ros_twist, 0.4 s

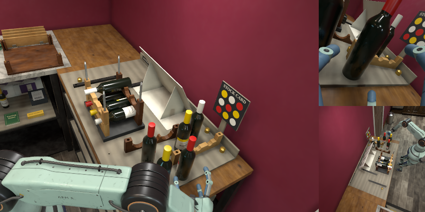R 554 -136 99, 41 91 0, 91 -41 0, 120, tips 0 -68 147, 60 34 146, -59 34 146. Base. Camera 127 -448 868, 44 62 -65, 86 -49 11

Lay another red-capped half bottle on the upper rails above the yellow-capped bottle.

twist: {linear: {x: 0.023, y: 0.038, z: 0.003}, angular: {x: 0.00, y: 0.00, z: 0.02}}
gripper: {position: 0.121}
thumb: {thumb_x: 0.000, thumb_y: 0.000, thumb_z: 0.000}
index: {index_x: 0.000, index_y: 0.000, index_z: 0.000}
middle: {middle_x: 0.000, middle_y: 0.000, middle_z: 0.000}
cmd_vel: {linear: {x: 0.000, y: 0.000}, angular: {z: 0.000}}
